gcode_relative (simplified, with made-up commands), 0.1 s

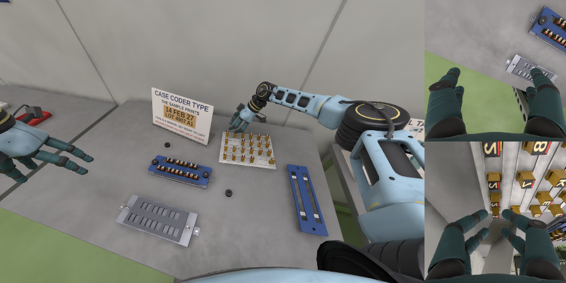R 627 -206 75, 16 45 -88, -94 34 0, 22, tips 19 -20 131, 19 19 131, -19 19 131, -19 -19 131. L 382 340 236, 0 0 -100, 0 -100 0, 112, tips 19 66 131, 19 -66 131, -19 -66 131, -19 66 131. Base. Camera 132 -13 541, 66 -11 -74, -17 -99 0

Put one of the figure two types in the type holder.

T1 G91 G1 X0.1 Y0.6 Z-0.1 A0.0 B0.0 C0.0 S23.6
